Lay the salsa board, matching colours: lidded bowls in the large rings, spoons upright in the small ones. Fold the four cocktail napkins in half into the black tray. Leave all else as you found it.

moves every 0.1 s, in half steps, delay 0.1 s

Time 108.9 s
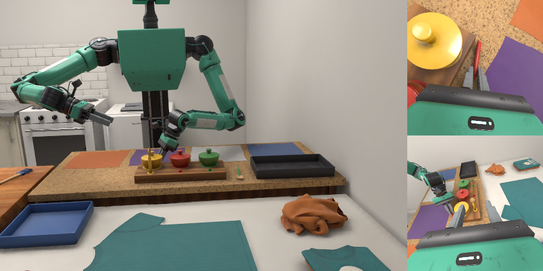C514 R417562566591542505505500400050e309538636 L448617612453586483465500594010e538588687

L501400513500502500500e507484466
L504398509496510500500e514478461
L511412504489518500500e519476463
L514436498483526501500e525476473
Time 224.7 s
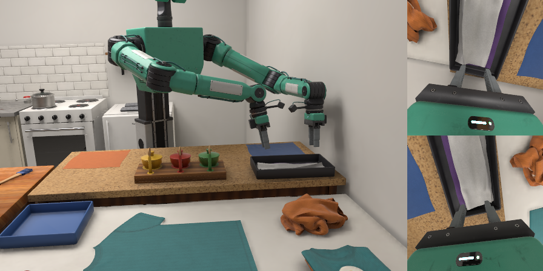C514 R562597593520597489502488401046e462523578 L610598594501599488499512599046e590542692

L498490510503500501500
R497496503502500499500 L496494506
hold
hold
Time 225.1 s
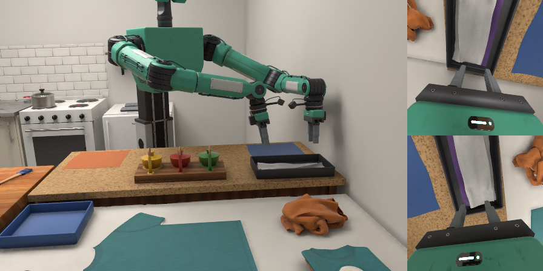C514 R562595594519598490502489401046e462523578 L610596595501599489498511599046e590542693

R496498521500500500496 L496498521500500500496
R496498545502500499500 L496498545502500499500
R497498573502498499500e516502512 L497498573
R496498589504498500500e522502516 L496498589504498498500
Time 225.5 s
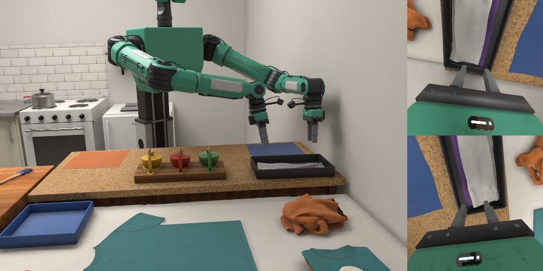C514 R562595600520598491502490401042e464523579 L609596601501599490498510599042e593544701

R494498596 L495498598504498500500
R493500597504500500500 L495498598504498500500e522498584
R494500595504498498500 L495498598506500499500e519492583
R494498595504498498500 L494498596506500499500e515492583
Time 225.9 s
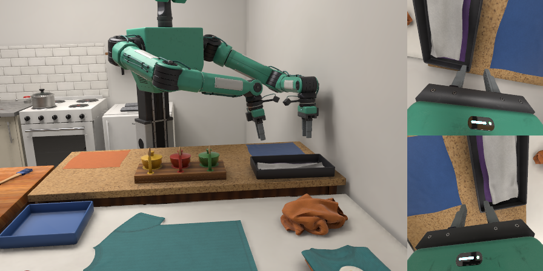C514 R561595620520598493503493400042e469524583 L609596621502600492497508600042e598544720

R494498595504498500500 L494500596e510492583
R494498595504500500500 L494500596504498500500e508488584
R494500595504500498500 L495498598506498499500e506482583
R494500596504498498500 L495498598e503478582
